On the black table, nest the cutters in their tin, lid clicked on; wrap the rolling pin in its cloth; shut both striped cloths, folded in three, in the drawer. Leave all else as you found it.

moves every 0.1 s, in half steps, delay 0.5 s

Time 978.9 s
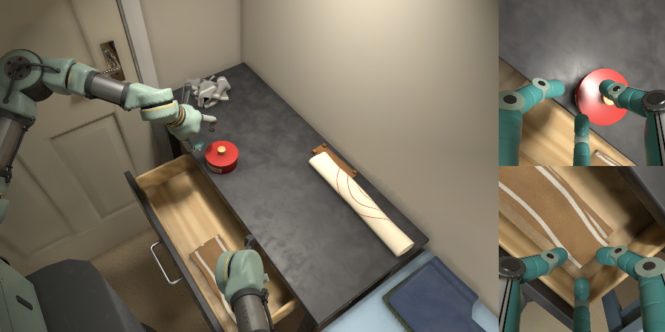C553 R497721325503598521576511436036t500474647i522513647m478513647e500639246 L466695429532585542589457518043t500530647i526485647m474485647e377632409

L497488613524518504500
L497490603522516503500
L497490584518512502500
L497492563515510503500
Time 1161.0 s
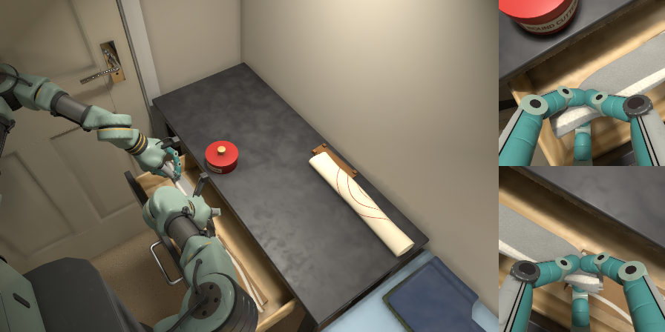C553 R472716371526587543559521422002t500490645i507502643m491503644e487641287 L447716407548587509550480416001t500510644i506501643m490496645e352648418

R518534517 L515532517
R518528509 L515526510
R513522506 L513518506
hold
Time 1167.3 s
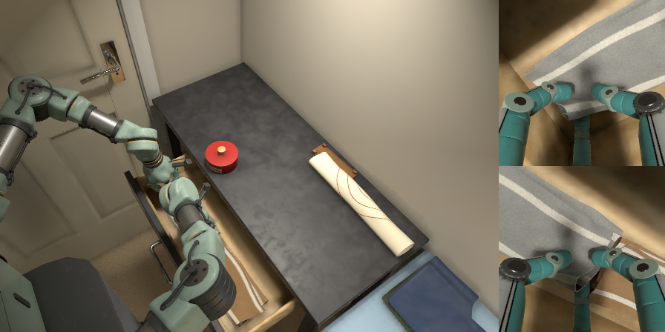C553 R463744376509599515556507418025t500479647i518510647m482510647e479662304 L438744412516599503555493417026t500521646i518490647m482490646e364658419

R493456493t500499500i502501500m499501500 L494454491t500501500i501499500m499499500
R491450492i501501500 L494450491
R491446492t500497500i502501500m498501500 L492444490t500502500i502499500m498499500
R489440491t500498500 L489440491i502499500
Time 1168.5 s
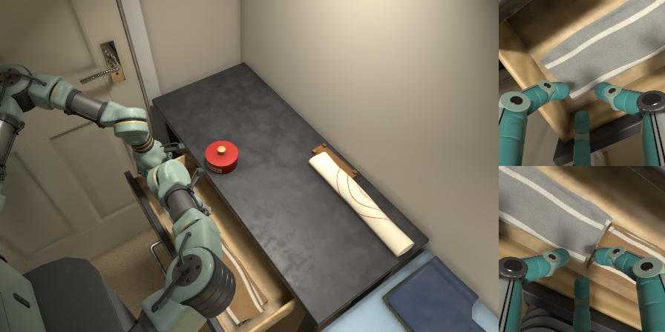C553 R460724374509599515556508418032t500476647i521512647m479512647e479648301 L436724410517599503555493417032t500525646i521488647m479488646e359649418

hold
hold
hold
hold
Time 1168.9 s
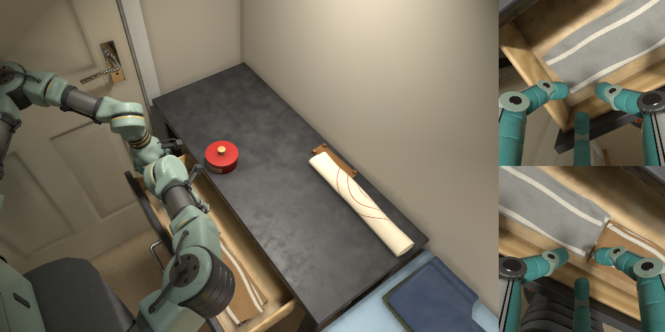C553 R460720373509599515556507418034t500475647i521512647m478513647e478645300 L435720409516599503555493417033t500525646i521488647m478487646e357647418

R499496497 L502496497
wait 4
R496496492t500501500m501499500 L499492494t500501500i501499500m499500500
R492496487500504500500t500503500i498499500m503498500 L500486493t500503500i502498500m497499500
R482494476500508500500t500503499i495497498m504497498 L499474490499498497500
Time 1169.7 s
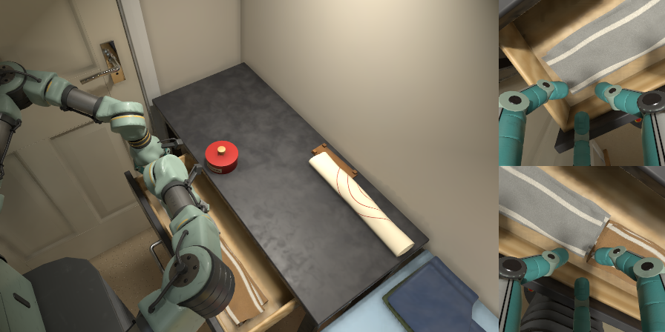C553 R460720373509599515556507418034t500475647i521512647m478513647e478644300 L435719409516599503555493417034t500525646i522488647m478487646e357647418

R474494466500512500500t500503500i496498500m503499500 L499466487499496497500t500504500i503498500m497498500
R467494459499514502500t500502499i497498499m503499499 L498458484498494496500t500504500i503498500m497498500
R462494453499516502500t500505499i494497498m506497498 L499452483498492496500t500504500i504498500m497498500
R460494452499518502500t500502500i499500500m501499500 L500448481498492496500t500504500i504498500m497498500e497476493
R459492449499520502500t500502500i497498499m502498500 L500448481498492496500t500504500i504498500m496498500
R458494451499520502500t500501501i500500501m499500502 L500448481498494496500t500504500i504498500m496498500
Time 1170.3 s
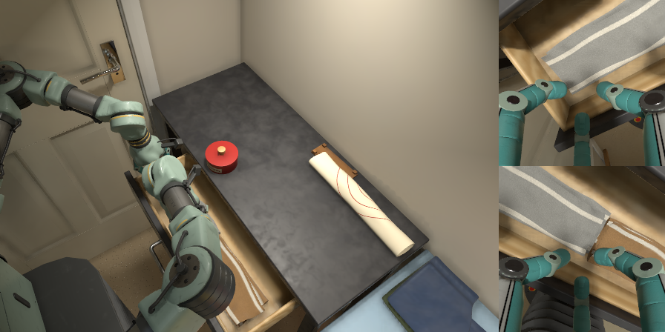C553 R459720372509599515555507417029t500478646i520511647m480511646e479644300 L436718408517599503555493417038t500527646i523486647m476487646e357646418

R458496451499520502500t500503501i498499501m502499501 L500450481498494496500t500504500m496498500
R460500452499522502500t500503501i498499501m503499501 L500448481498494496500t500504500i504498500m496497500
R460504455498524503500t500505500i497498500m504498500 L500448481498492496500t500504500
R462508456498526503500t500504500i497498500m504498500 L500446481498492496500t500504500i504498500m496498500
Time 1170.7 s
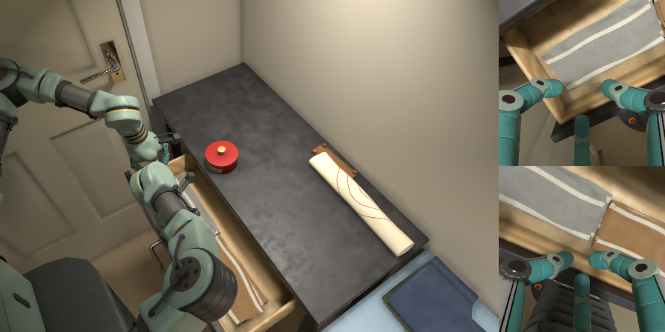C553 R454719367509599514549507413020t500481645i515509645m485509645e479642298 L436713407518598503558491419046t500531646i527484647m473485646e356644417

R462512456498526503500t500504498i496498498m504497498 L500448481498492496500t500504500i504498500m497498500
R461514457498528503500t500503500i498499500m503498500 L500452481t500504500i504498500m496498500
R461514457498528503500t500502499i498499499m503498499 L499458483499494497500t500503500i504498500m497498500
R463516459498526503500t500504498i495497497m506497497 L500468486t500504500i504497500m496497500
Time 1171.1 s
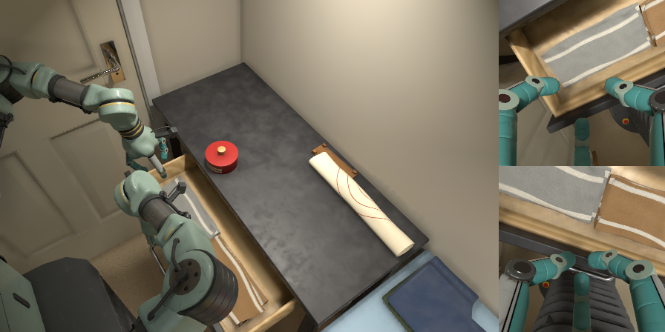C553 R448719360510599512540507409018t500483647i514508646m485509647e480640296 L436705404520598502560489421056t500536646i531482647m469483647e355641416

R464516460499524502500t500504501i497498501m504498501 L499476490t500504500m496498500
R468522465499520502500t500502501m502499501 Lt500505500i504497500m495497500
R472526470501516503500t500502501m502499501
R477534477t500504500i496498500m504498500 Lt500505500i505497500m495497500
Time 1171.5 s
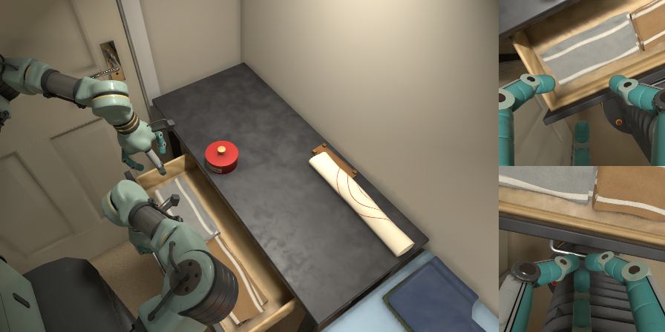C553 R442721353510599510526507404007t500489646i510506645m490506646e480640297 L436697402522597502563487424066t500542646i536480647m465480647e354638415

R481540482499506502500t500504499i496498498m504497498 Li504498500m497498500
R483544486t500508496i491495494m509494494 Lt500506500i505497500m495497500
R486544488500502500500t500512493i486491490m515491490 Lt500504500m497498500
R488544490t500513493i485491490m516491490 Lt500505500i505497500m495497500
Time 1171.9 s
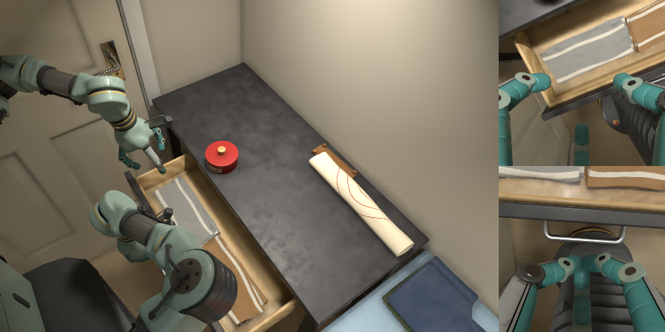C553 R436723347510599508513506401001t500492647i508504647m493504647e479642298 L436693400523597502565486425076t500546646i540477647m460477647e354636414

R489544491
R493544493 Lt500505500i505497500m495497500
R494544494 Li503499500
R496542495 Lt500505500i504498500m496498500
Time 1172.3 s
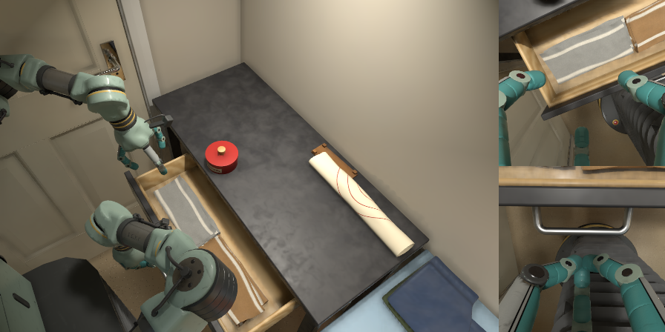C553 R433729344509599507508506401000t500493647i507504647m494504647e479646300 L436693400523597502565486425087t500552646i544474647m456474647e354636414

R496542495 Lt500503500
R498542496 Lt500503500i503498500m497498500
R498542496 Lm498499500
R498540496
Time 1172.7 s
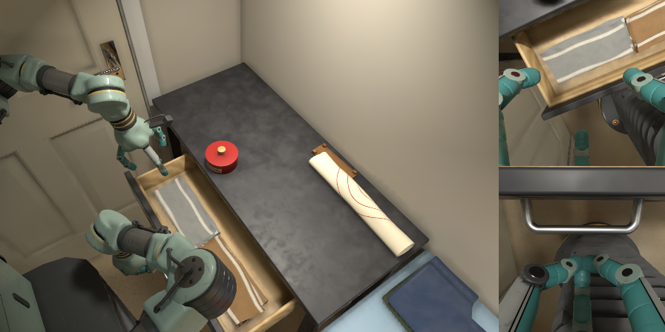C553 R432736343509599507507506400000t500494647i506504646m495504647e479651302 L436693400523597502565486425098t500557646i549471647m451471647e354636414

R497536498
R498528496
R499520497
R499512497
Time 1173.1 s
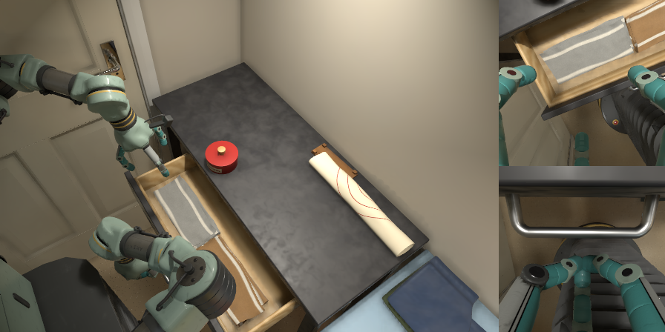C553 R431742343509599507508506400000t500494647i506504646m495504647e479656303 L436693400523597502565486425106t500561647i553470647m447470647e354636414

hold
hold
hold
hold
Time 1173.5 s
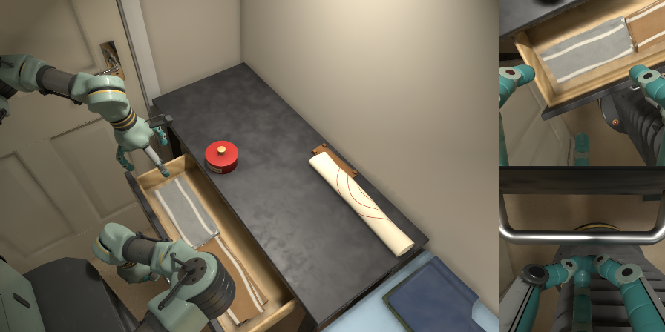C553 R431749343509599507508506400000t500494647i506504646m495504647e479660304 L436693400523597502565486425109t500563647i554469647m446469647e354636414

R501496498
R504496501
R509496504501500498500
R512498508
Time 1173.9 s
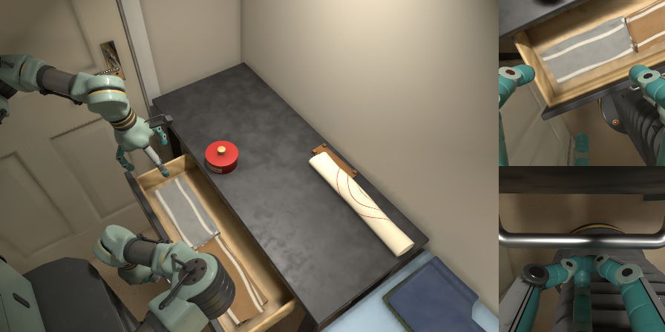C553 R431751343509599507507506400000t500494647i506504646m495504647e478662304 L436693400523597502565486425109t500563647i554469647m446469647e354636414

R517498511502500497500
R520498513502500497500
R526498515504500493500
R528498516506500492500
R533498519507500490500i486491491
R536496521507500490500
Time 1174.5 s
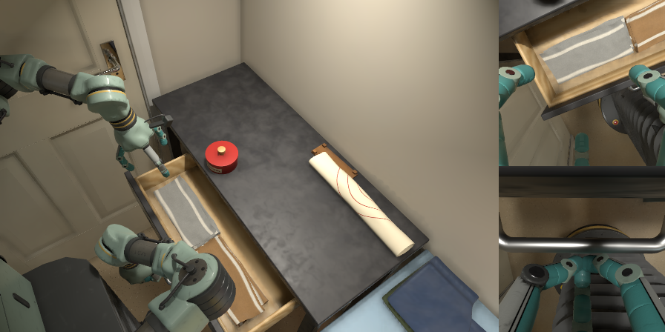C553 R432751343510599507508507401000t500494647i506504646m495504647e479661304 L436693400523597502565486425109t500563647i554469647m446469647e354636414

R538496523508500488500
R538496525509500489500
R537496524510500488500
R537496524510500488500
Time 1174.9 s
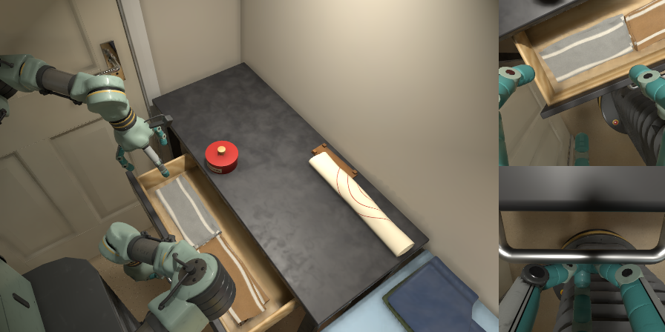C553 R435751345512599508508508401000t500494647i506504646m494504647e479661304 L436693400523597502565486425109t500563647i554469647m446469647e354636414

R537496524509500487500
R538496523508500488500
R538496523508500488500
R538496523508500488500
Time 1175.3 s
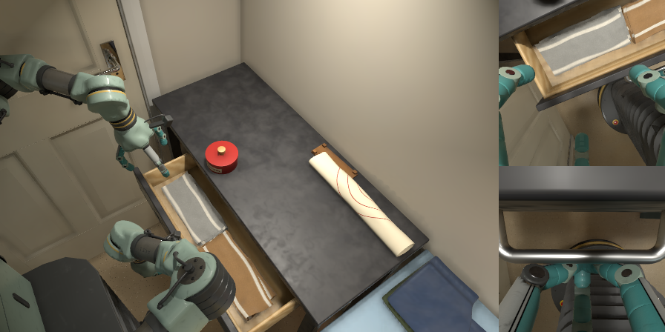C553 R440751349517598512508510401000t500494647i505504646m494504647e479659304 L436693400523597502565486425109t500563647i554469647m446469647e354636414

R538496523509500487500
R537496524509500487500
R537496524508498488500
R537494524508498488500
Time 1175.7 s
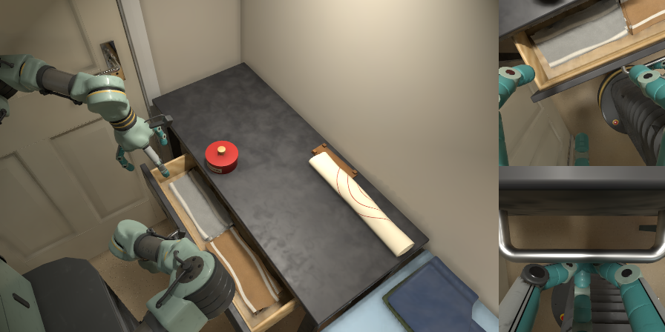C553 R446751353524596517509515402000t500494647i505504646m494504647e478659304 L436693400523597502565486425109t500563647i554469647m446469647e354636414

R537494524508498488500
R537494524508500488500
R538494523508500488500
R538494523508500488500
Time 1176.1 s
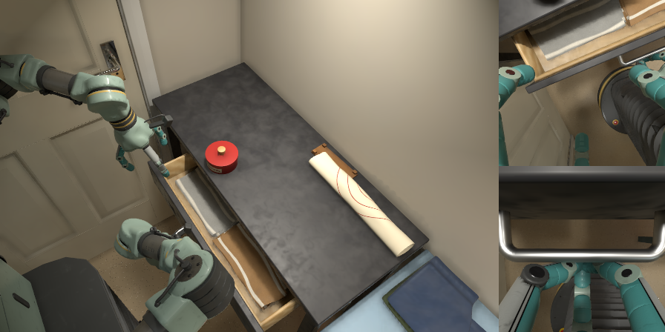C553 R452751357529593521509519402000t500494647i505504646m494504647e478658304 L436693400523597502565486425109t500563647i554469647m446469647e354636414

R538494523508500488500
R535496523508500488500
R535496523508500488500e494500506
R533496522507500490500e494500506
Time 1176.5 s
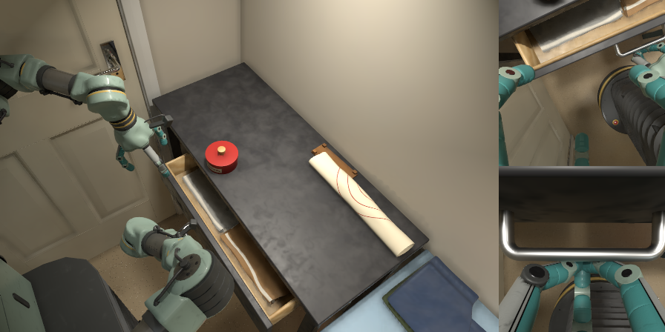C553 R457751361535591524511522403000t500494647i505504646m494504647e478658305 L436693400523597502565486425109t500563647i554469647m446469647e354636414

R532494521507498490500
R529494517506498492500
R528494516506500492500
R526494515504500493500
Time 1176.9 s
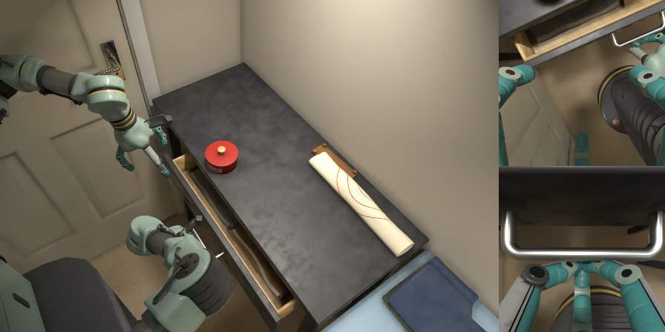C553 R463750364540587527512525404000t500494647i505504646m494504647e477658305 L436693400523597502565486425109t500563647i554469647m446469647e354636414

R527496518504500493500
R525496517504500493500
R525496517506500492500
R526496515
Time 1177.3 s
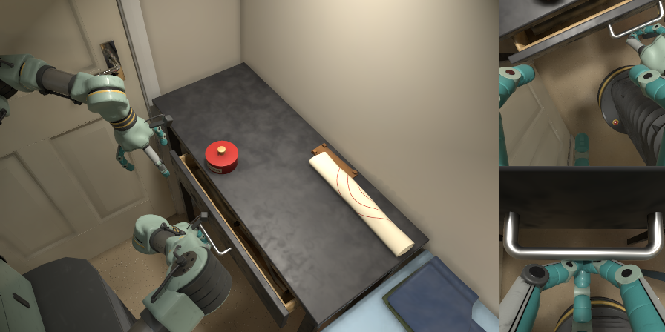C553 R468750368544584530514527405000t500494647i505504646m494504647e476658306 L436693400523597502565486425109t500563647i554469647m446469647e354636414

R524496514504498493500
R524496514504498493500
R519496510
R513496509503500495500
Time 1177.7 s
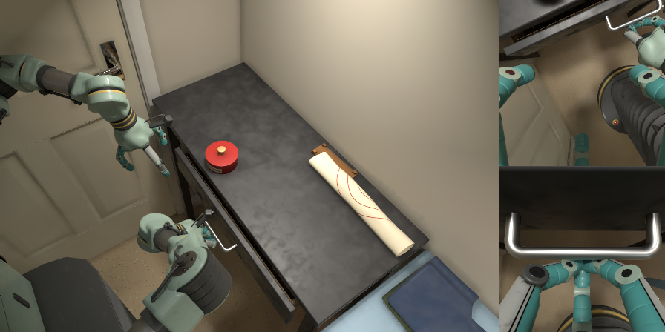C553 R472750371547582532514529405000t500494647i505505646m494504647e476658306 L436693400523597502565486425109t500563647i554469647m446469647e354636414

hold
hold
R501496498
hold
